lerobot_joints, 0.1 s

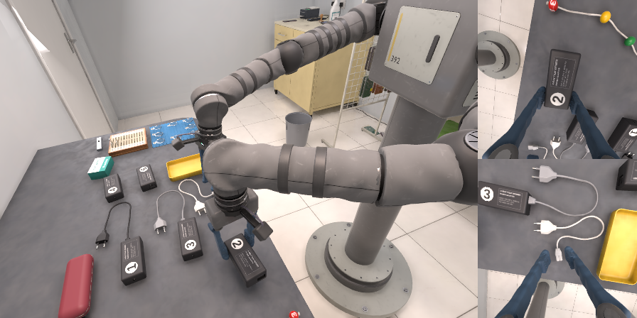R joints 76 -6 -77 35 -139 94 -16, 698 29 58, 12 6 -99, 46 -89 0, 32. L joints 75 31 -81 62 -133 102 -76, 665 261 57, 1 -2 -100, 96 28 0, 49. Camera 690 587 562, -12 -78 -61, -98 20 -7
{"right_j1.pos": 76.1, "right_j2.pos": -5.7, "right_j3.pos": -77.3, "right_j4.pos": 34.7, "right_j5.pos": -139.3, "right_j6.pos": 94.1, "right_j7.pos": -16.0, "right_grip.pos": 26, "left_j1.pos": 75.5, "left_j2.pos": 31.2, "left_j3.pos": -80.7, "left_j4.pos": 61.6, "left_j5.pos": -132.7, "left_j6.pos": 101.9, "left_j7.pos": -75.7, "left_grip.pos": 39}

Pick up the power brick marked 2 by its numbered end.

{"right_j1.pos": 76.1, "right_j2.pos": -5.7, "right_j3.pos": -77.4, "right_j4.pos": 34.7, "right_j5.pos": -139.3, "right_j6.pos": 94.1, "right_j7.pos": -15.9, "right_grip.pos": 26, "left_j1.pos": 76.2, "left_j2.pos": 31.9, "left_j3.pos": -84.5, "left_j4.pos": 66.4, "left_j5.pos": -129.4, "left_j6.pos": 100.0, "left_j7.pos": -95.4, "left_grip.pos": 31}
